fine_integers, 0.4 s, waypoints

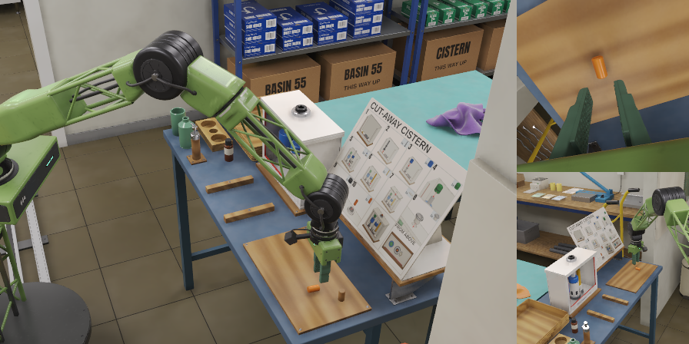R 1016 -244 834, 0 0 -100, -36 93 0, 29. Base. Camera 961 -1389 1908, -7 83 -56, 100 9 0
101565,-24410,83365,-5773,30872,-6,2898,0,0,0

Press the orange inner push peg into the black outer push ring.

101569,-24461,78862,-5793,30874,3,2898,-16,7,1
